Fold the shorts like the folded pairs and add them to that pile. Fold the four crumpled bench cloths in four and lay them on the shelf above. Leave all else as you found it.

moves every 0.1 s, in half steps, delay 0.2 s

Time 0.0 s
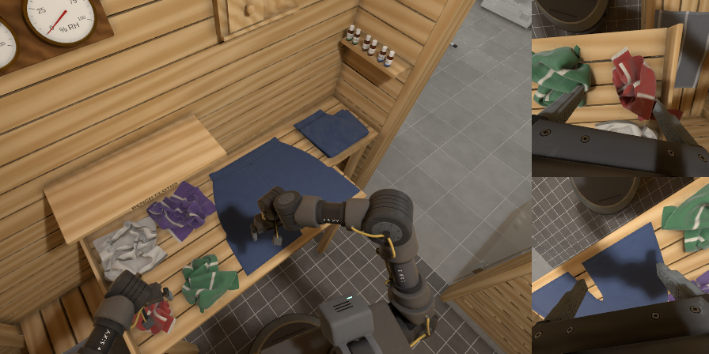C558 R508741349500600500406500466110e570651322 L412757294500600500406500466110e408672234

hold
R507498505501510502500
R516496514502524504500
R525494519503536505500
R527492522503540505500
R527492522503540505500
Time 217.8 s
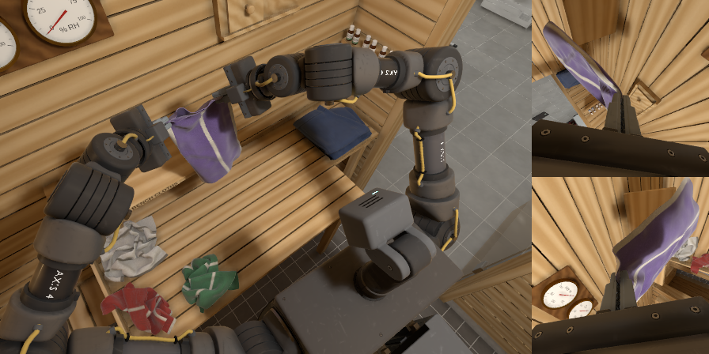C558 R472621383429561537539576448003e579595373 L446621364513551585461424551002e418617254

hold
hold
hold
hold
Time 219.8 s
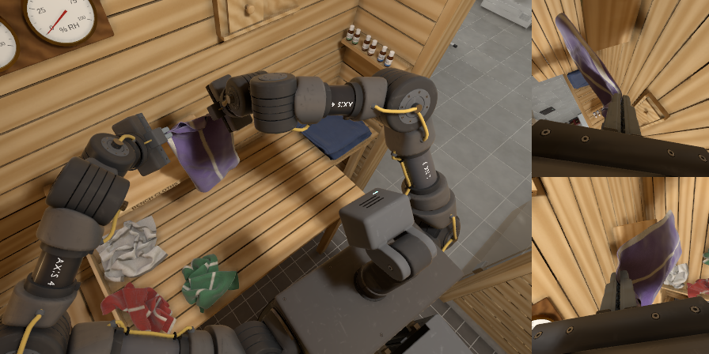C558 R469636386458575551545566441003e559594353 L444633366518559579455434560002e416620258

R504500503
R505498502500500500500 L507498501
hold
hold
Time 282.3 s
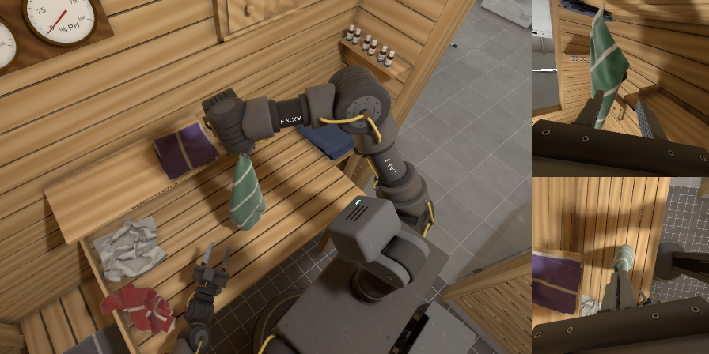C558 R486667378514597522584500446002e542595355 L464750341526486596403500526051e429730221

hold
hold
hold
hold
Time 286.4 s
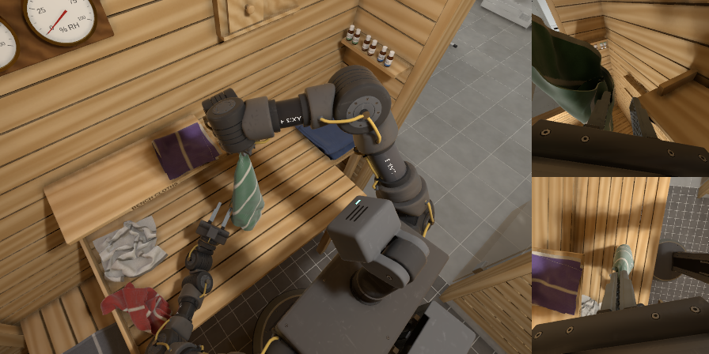C558 R486667378514597522584500446002e542595355 L467743377541463583410472532032e436739259

L510488511
L504494504
hold
hold
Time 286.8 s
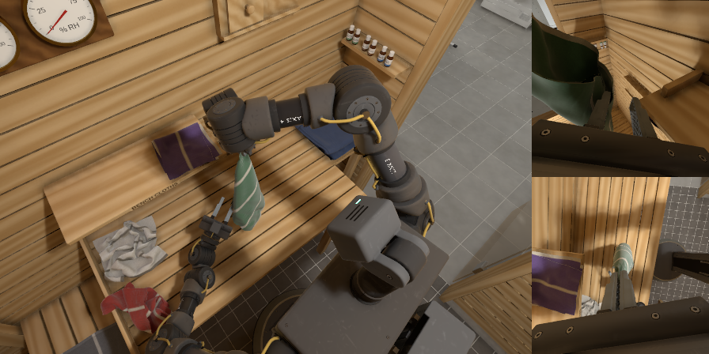C558 R486667378514597522584500446002e542595355 L470740380541463583410472532032e436738262

hold
hold
hold
hold
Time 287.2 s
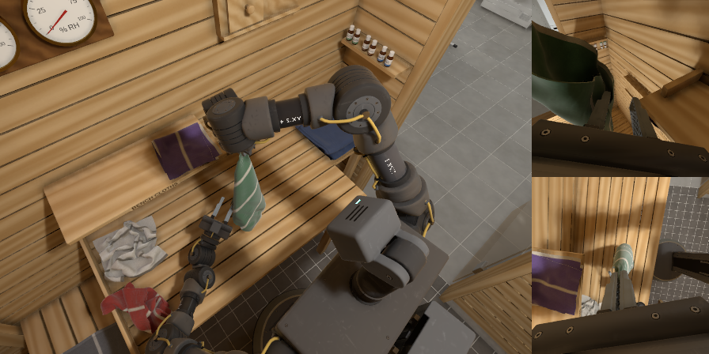C558 R486667378514597522584500446002e542595355 L470740380541463583410472532032e436738262

hold
hold
hold
hold
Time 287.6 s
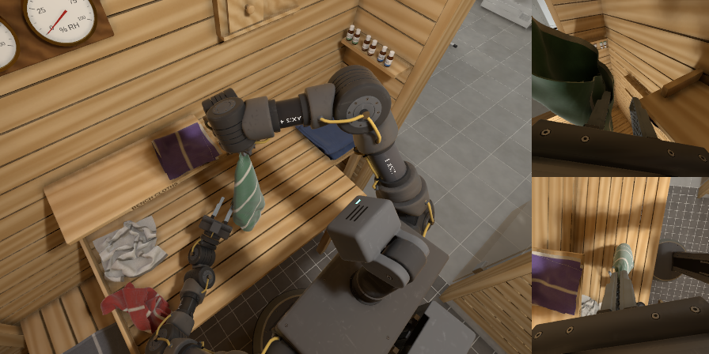C558 R486667378514597522584500446002e542595355 L470740380541463583410472532032e436738262

hold
L504500504
L507500510502500499492
L509500509
L508500503500500500488
hold
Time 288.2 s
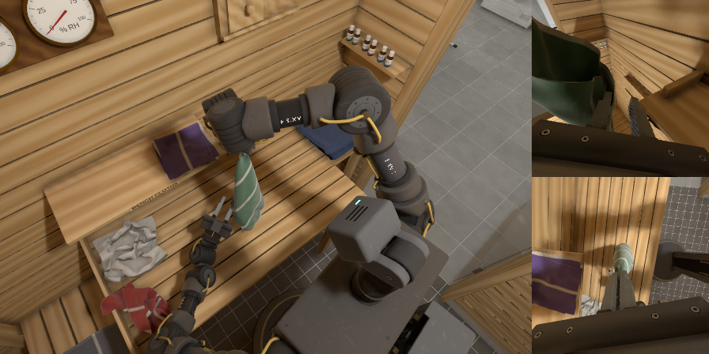C558 R486667378514597522584500446002e542595355 L471740381541462583410472532024e437738263

L503502496500500500493
L505502497
L505502497500500500492
L506500499
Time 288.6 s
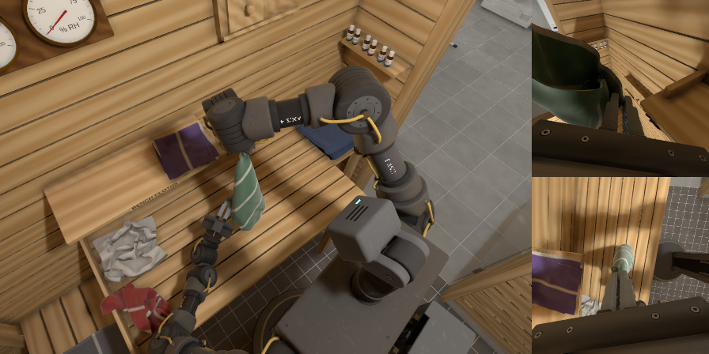C558 R486667378514597522584500446002e542595355 L471741381541462583410472532008e437739264

hold
L504502498
hold
hold
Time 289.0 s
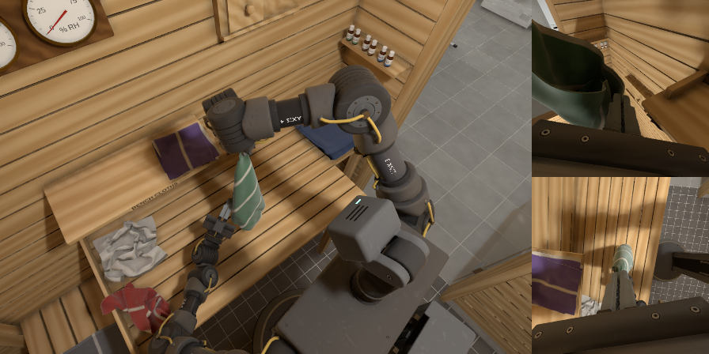C558 R486667378514597522584500446002e542595355 L472741381541462583410472532002e438739263

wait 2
R503500501500498500500 L500498500498500501500
R513502504502484499500 L500496496491502504500e477478494
R527502509502470499500 L501494488484502508500
R535504512504462500500 L501490484480504510500
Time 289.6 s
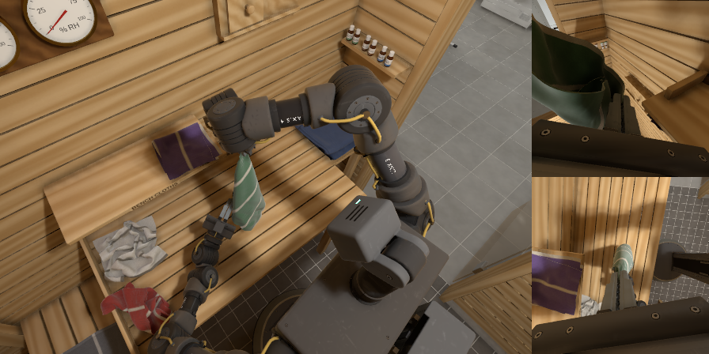C558 R486667378514597522585500447002e542595355 L473741380541463583410472532002e438739263

R538504512504460500500 L504492482479504513500
R535506512504460498500 L502490486479504513500
R533506512504460498500 L501490484479504513500
R532506511504460498500e549494540 L499490485479504511500
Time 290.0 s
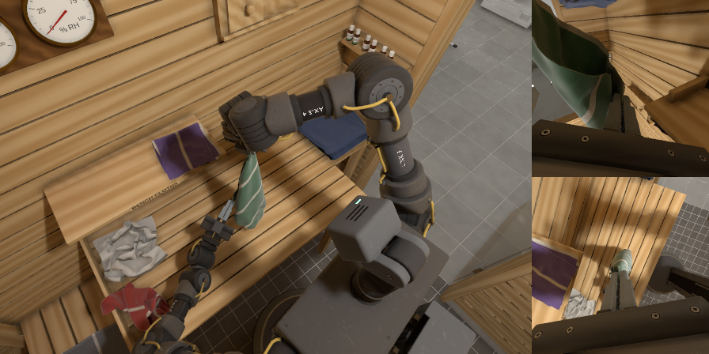C558 R493668381508596527595501470002e551591361 L473739378545477586413470538002e430731259

R533506512504458498500 L499490485479504511500
R533508512504460498500 L502490486479504511500
R533508512503460501500e549498540 L502486486479504513500e468444494
R533510512503460501500e551506553 L500486482479504513500e468442494
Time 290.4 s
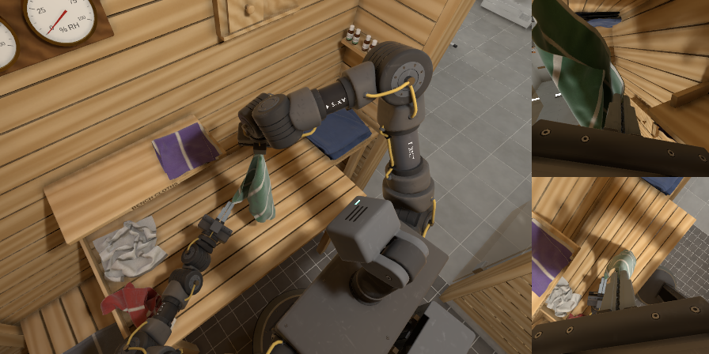C558 R499669383501595531600500498002e560590368 L473737375548493587416469544002e422723256

R534512514503460501500e553508552 L500484482479504511500
R536514518504460500500 L498484483479504511500
R535514516503458501500 L497482481479504511500
R536514513504458503500 L496482479479504511500
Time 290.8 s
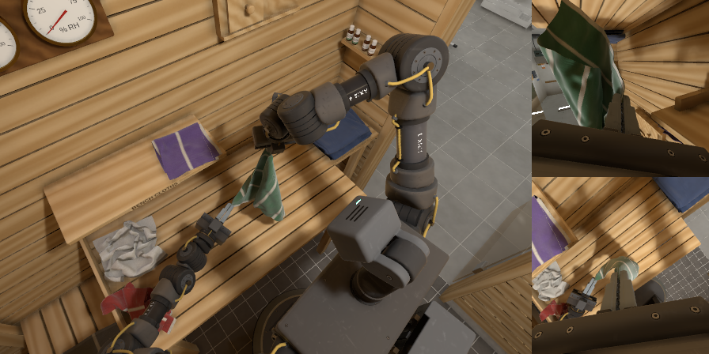C558 R506672386491594532597500525002e570590376 L473734371550510586419470550002e416712254

R536516513504460503500e556526557 L497480481479502511500
R535518516504460503500e555532560 L498478483479504513500
R533520517503460501500 L501478484479504513500
R533520517503460501500 L501478484479504511500
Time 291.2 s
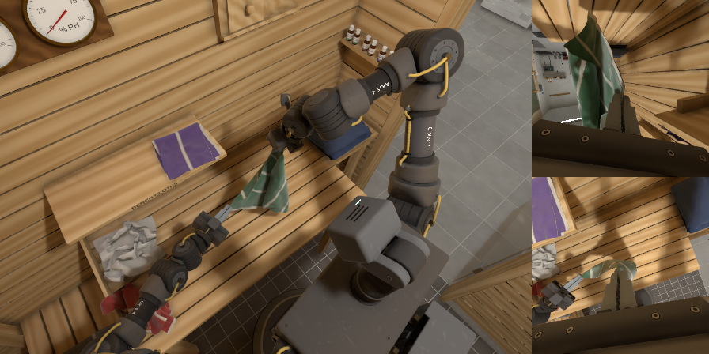C558 R513675388481593531586501551002e582593385 L472731367550526583422471556002e412701253

R533520512503460501500 L504478485479504511500
R532518511504460503500 L506476486479504511500
R530520512504460503500 L509476487479504511500
R529522512502460504500 L509474487479504511500
